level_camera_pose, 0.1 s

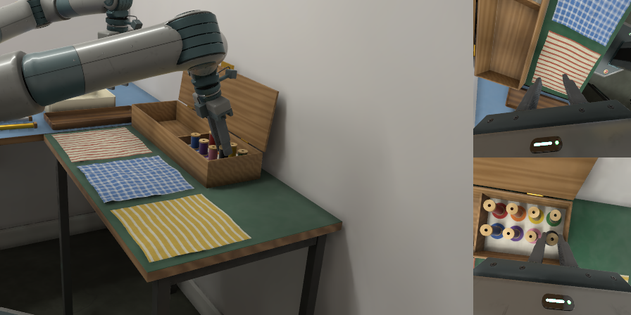R 7 528 1386, 29 94 18, 52 0 -85, 28. L -340 428 1623, 0 100 0, -48 0 -88, 54. Base. Camera 1382, 3 37 93, 100 -8 0
R502632596529594518552500415028 L415607656500600500452500412054 B500500500

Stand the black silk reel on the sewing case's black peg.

R502635596529594518552500415026
